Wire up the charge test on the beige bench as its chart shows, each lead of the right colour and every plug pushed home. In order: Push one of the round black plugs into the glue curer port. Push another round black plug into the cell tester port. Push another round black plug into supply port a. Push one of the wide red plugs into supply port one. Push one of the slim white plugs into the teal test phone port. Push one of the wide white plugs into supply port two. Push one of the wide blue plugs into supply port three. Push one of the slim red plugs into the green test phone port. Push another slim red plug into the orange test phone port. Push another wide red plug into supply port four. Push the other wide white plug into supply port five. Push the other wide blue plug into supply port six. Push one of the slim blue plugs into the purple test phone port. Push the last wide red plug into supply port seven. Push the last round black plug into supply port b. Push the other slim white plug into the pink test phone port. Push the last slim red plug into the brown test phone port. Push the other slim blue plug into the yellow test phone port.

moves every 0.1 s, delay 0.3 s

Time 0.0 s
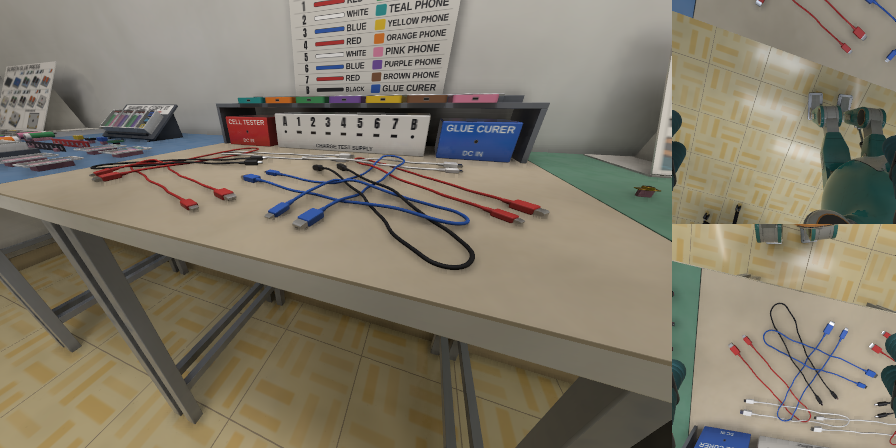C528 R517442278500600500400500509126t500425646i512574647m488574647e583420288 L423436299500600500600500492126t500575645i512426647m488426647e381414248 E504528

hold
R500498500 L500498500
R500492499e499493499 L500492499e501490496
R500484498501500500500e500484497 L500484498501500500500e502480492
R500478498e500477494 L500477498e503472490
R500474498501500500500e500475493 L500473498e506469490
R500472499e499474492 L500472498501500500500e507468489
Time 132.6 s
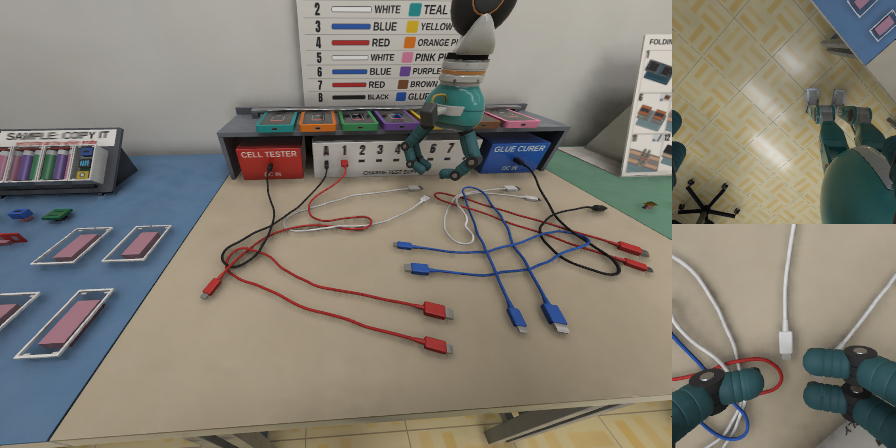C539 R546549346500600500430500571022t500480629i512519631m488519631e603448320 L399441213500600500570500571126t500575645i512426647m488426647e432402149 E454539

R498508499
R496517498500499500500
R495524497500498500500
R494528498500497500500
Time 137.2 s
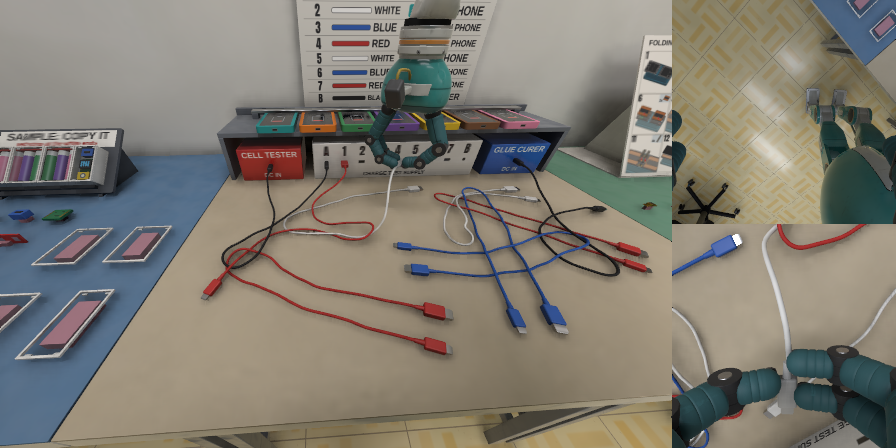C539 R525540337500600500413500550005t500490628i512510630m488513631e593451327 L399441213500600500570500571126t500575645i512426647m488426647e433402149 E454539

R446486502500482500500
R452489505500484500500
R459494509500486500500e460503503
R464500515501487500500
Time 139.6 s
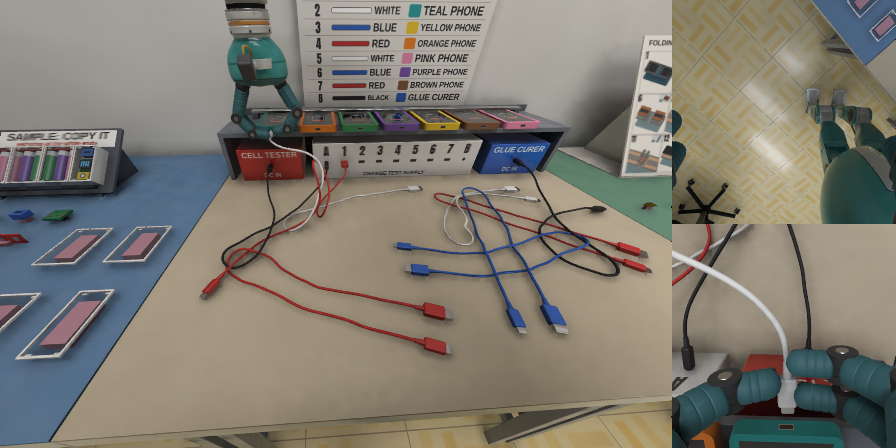C539 R471535359502600503401503489005t500490628i512510630m488513631e540465335 L399441213500600500570500571126t500575645i512426647m488426647e433402149 E454539

R500502503
R500502503
R500501503
R500500504
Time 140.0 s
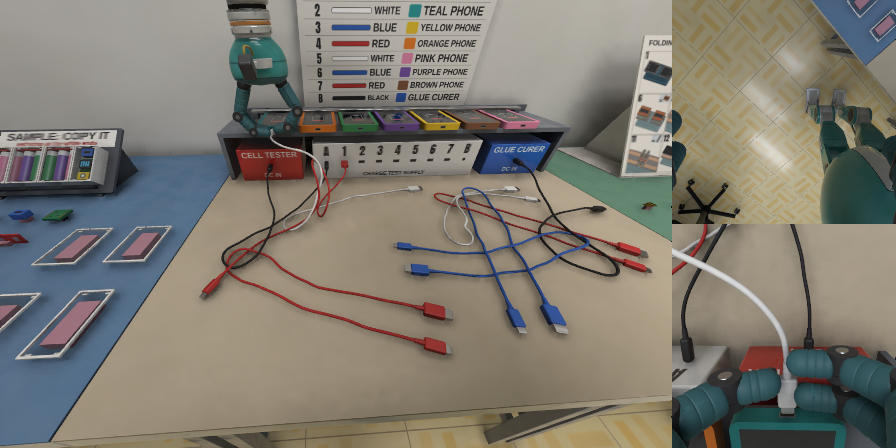C539 R471535362503600503400503491005t500490628i512510630m488513631e539465335 L399441213500600500570500571126t500575645i512426647m488426647e433402149 E454539

R500500505
R500500506
R500500507
R500500508
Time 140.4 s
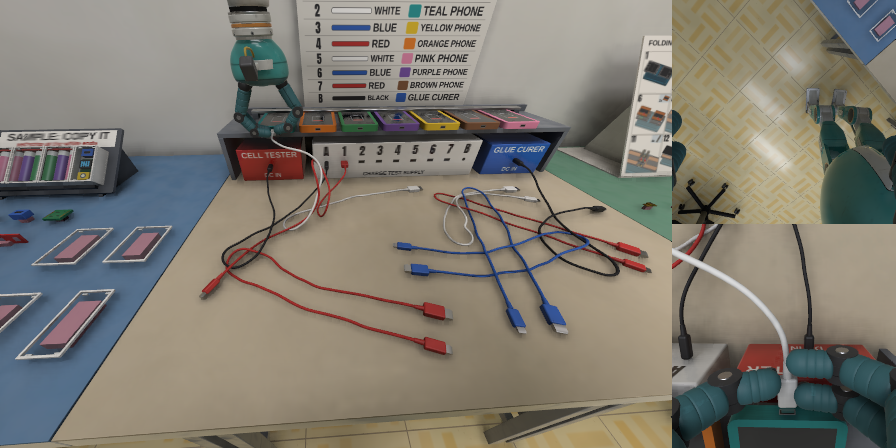C539 R471536363503600503400503491005t500490628i512510630m488513631e539466335 L399441213500600500570500571126t500575645i512426647m488426647e433402149 E454539

R499500509
R499500509
R500500507
hold
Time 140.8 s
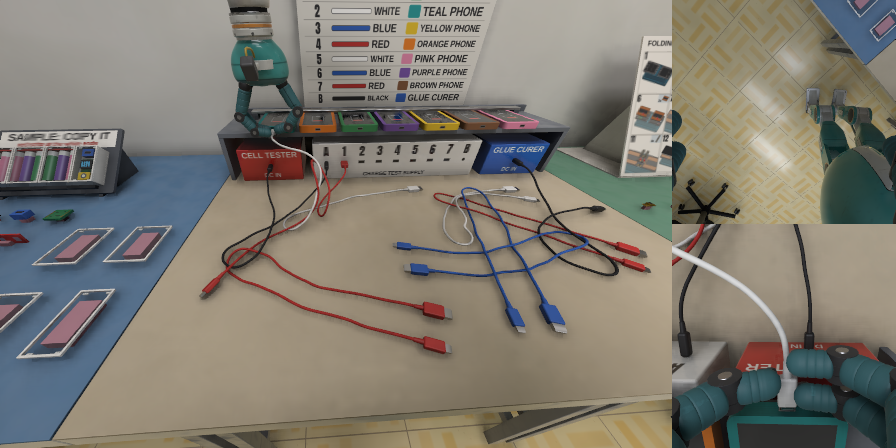C539 R471536364503600503400503491005t500490628i512510630m488513631e538466335 L399441213500600500570500571126t500575645i512426647m488426647e433402149 E454539

hold
hold
R500500504t500515490
R500500501500500500500t500510494i500492495m500489494
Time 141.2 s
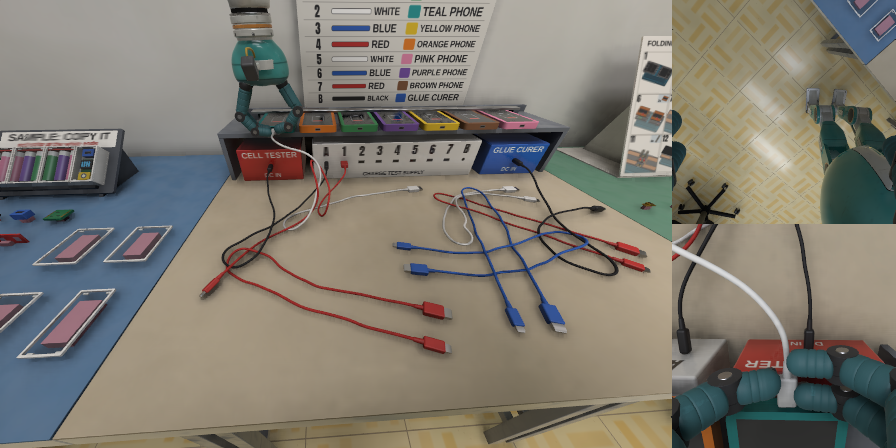C539 R470536365503600503400503491005t500489628i512510630m488513631e537466335 L399441213500600500570500571126t500575645i512426647m488426647e433402149 E454539

R500500500t500501498i500500498m500497497
R500499500t500494501i500506500m500502499
R500493499t500493502i500507501m500503500e501493501
R501487495t500493502i500506501m500503500e503489501
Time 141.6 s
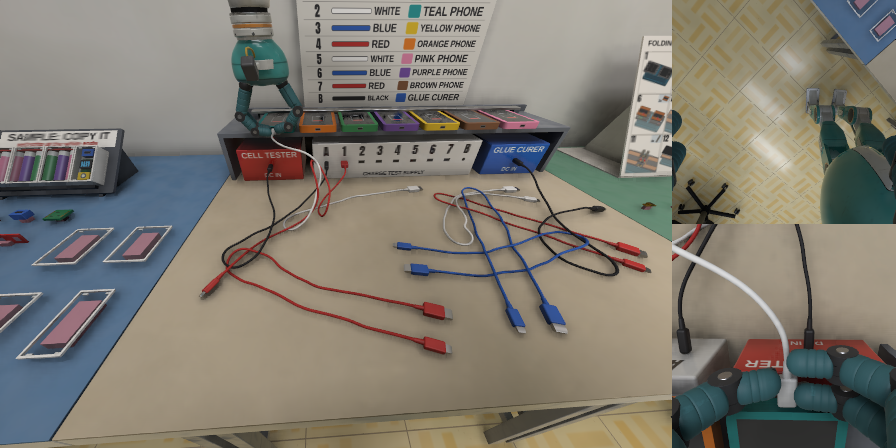C539 R471536365503600503400503491005t500489628i512510630m488513631e538466335 L399441213500600500570500571126t500575645i512426647m488426647e433402149 E454539

R502486485t500492501i500508501m500507501
R504486478
R513491480501500500500i500504500
R523494487502501500500t500499500
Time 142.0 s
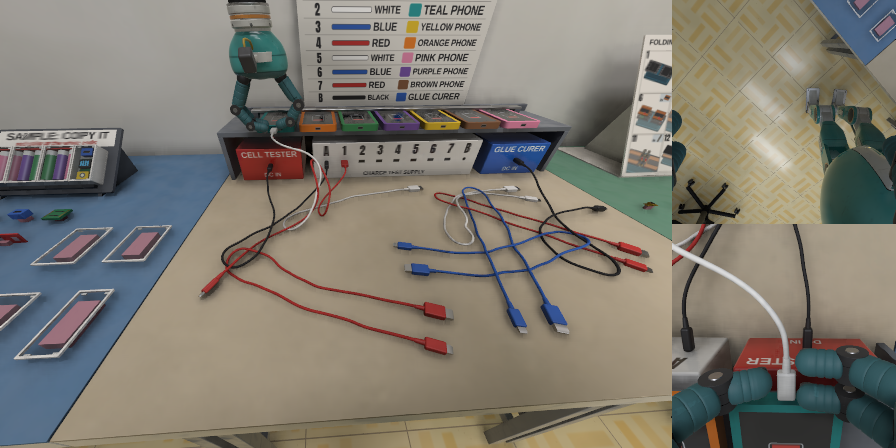C539 R471533364503600503400503491015t500483630i512515631m488515630e539463335 L399441213500600500570500571126t500575645i512426647m488426647e432402149 E454539

R536498497503501500500
R546499504504500500500
R554501506505501500500
R556502507506501500500
